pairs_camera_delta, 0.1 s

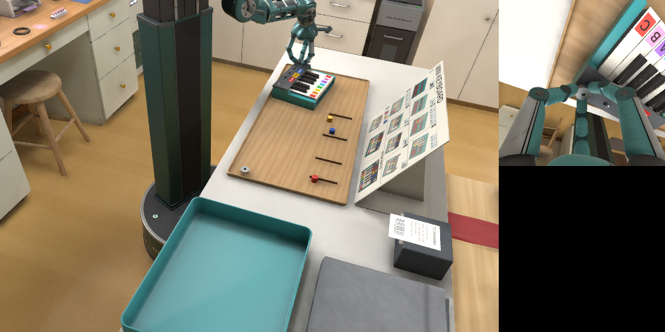R 194 -408 1598, -7 75 65, -39 58 -71, 20, tips 0 -16 151, 18 10 152, -16 9 151. Base. Camera 1575, 7 -75 -65

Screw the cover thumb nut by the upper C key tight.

position x=+0 y=+0 z=-2 rotation rx=-0.1 ry=+0.3 rz=+0.2 grip=+1 thumb thumb_x=+0 thumb_y=-1 thumb_z=+0 index index_x=+1 index_y=+0 index_z=+0 middle middle_x=-1 middle_y=+0 middle_z=+0
